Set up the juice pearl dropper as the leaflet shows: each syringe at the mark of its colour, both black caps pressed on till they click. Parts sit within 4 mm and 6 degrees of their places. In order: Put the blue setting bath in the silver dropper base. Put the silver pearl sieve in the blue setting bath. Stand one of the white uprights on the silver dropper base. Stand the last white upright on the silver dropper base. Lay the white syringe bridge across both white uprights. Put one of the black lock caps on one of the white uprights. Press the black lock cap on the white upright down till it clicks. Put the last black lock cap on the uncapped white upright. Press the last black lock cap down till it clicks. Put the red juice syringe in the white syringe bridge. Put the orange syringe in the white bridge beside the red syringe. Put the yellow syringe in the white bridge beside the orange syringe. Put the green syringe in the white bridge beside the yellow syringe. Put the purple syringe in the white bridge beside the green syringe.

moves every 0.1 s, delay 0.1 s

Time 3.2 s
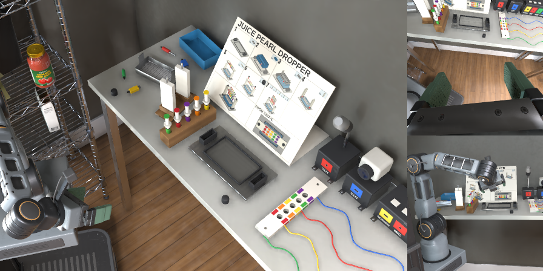C551 R434793436565553554573475437094e365759485

hold
R500498500
R500492500e500492500
R500485500e500484500
R500478500e500479500
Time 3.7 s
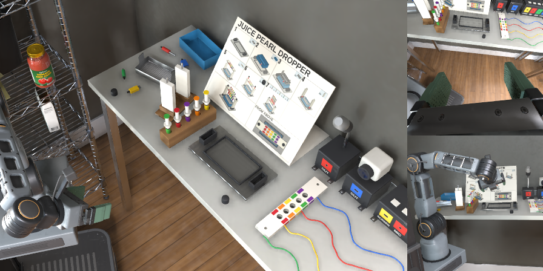C551 R434791436565553554573475437094e365758485

R500473500e500479500
R500475500e500479500
R500479500e500479500
R500481500e500479500
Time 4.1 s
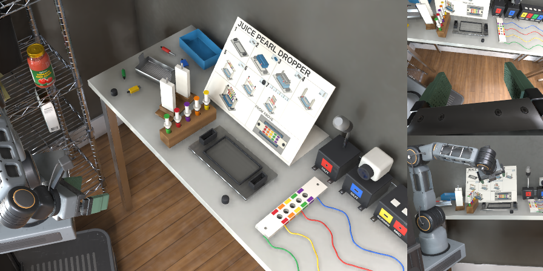C551 R434780436565553554573475437094e365749485

R500479500e500479500
R500479500e500479500
R500479500e500479500
R500480500e500479500
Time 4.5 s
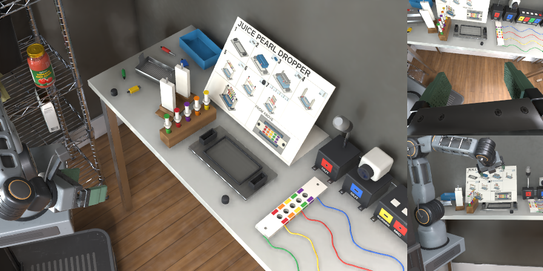C551 R434772436565553554573475437094e365740485

R500481500e500479500
R501485500e500479499
R501492500e500486499
hold
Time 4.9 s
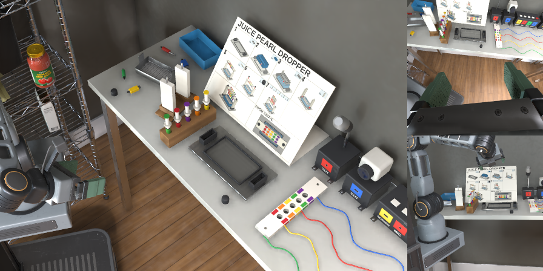C551 R434764436565553554573475437094e365731485

hold
hold
hold
hold
B504500506
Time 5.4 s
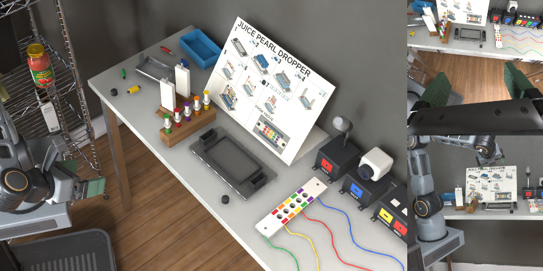C551 R434764436565553554573475437094e365730485

B512500520
B523501538
R502500501 B532502555
B539502564
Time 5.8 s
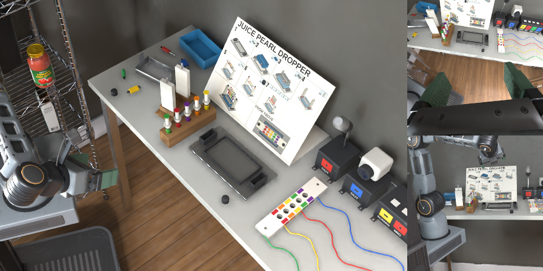C551 R443764444561553558577475442094e369730487

B541503567
R500500501 B541502566
B537502560
B530501547
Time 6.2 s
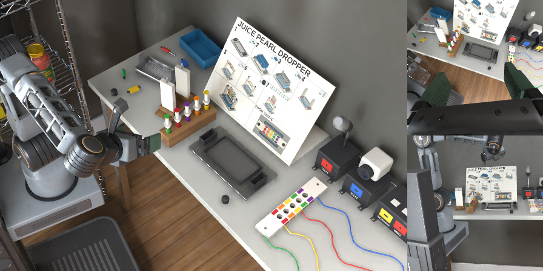C551 R464764468549553569587475458094e382730495

B520501533
B509500514
R499499498
hold
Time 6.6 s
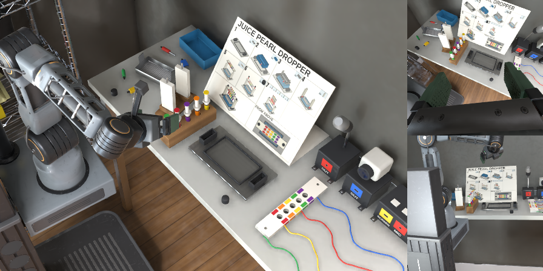C551 R471764479543554573590475466094e389730501

hold
hold
hold
R500503514501497500460
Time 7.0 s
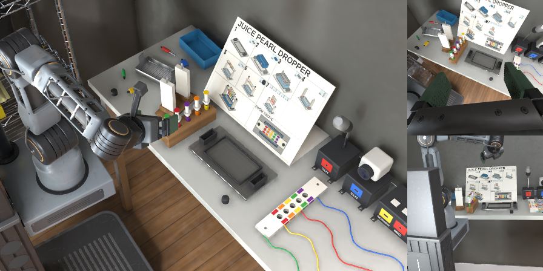C551 R471764478543553573590475465094e389730501

R500506530502495500460
R501508544502494499460
R501509551502495497460
R501509556503496496460
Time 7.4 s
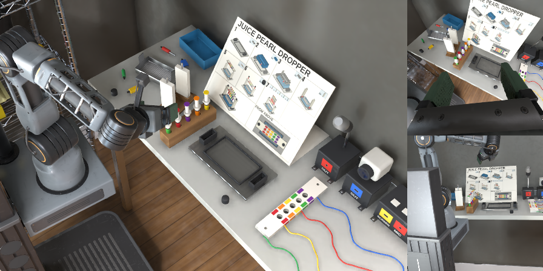C551 R471767492538551577592475471079e386730503

R501509557504498495460
R501509556505500495461
R501509555506501496500
R501509555506500498500
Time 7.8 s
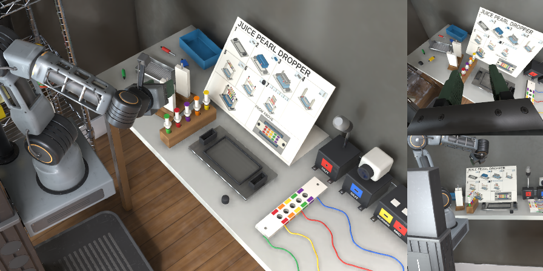C551 R472771516540544581591470471043e376732504

R501510556506500499500
R502510556505500501500
R501511555505500503500
R502512555504500504500
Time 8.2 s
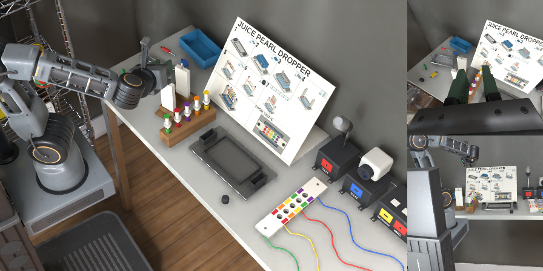C551 R472775539540538584591472470026e371733498

R502513555503500505500
R502513556502501506500
R502514555501502506500
R502514554500504506500
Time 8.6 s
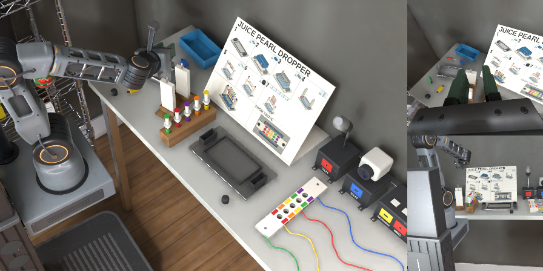C551 R473781562537537585593480468026e379731493

R502516555499505506500
R503516555498505506500
R503517554497506506500
R503518553497508506500
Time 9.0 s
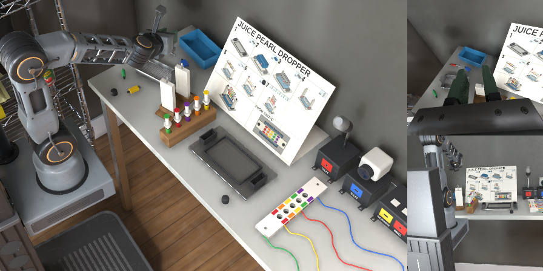C551 R474787585539542582592488462026e392730497

R504519552496509506500
R504520552496510506500
R505521553496511506500
R505522552495511506500
